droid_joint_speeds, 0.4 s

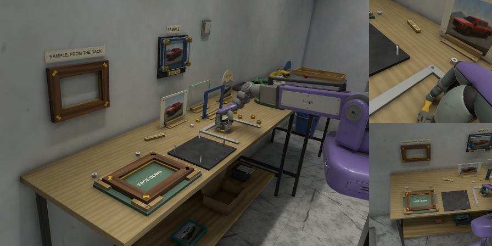R joints 39 81 87 43 -76 -48, 573 -234 18, -11 42 -90, 98 17 -4, 3, tips 15 32 122, 15 65 123, 6 36 86, -9 31 78, -18 32 70. Torso joints 587. Base. Camera 309 1113 578, 30 -88 -37, -94 -35 6

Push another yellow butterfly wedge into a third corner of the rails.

[0.00, 0.00, -0.001, 0.00, 0.00, 0.00, 1.00, 0.001, 0.015, -0.006, 0.001, -0.012, -0.002, 0.000, -0.004, -0.009, 0.003, -0.002, -0.008, 0.001, -0.003, -0.009, 0.000, 0.000, 0.000, 0.000]
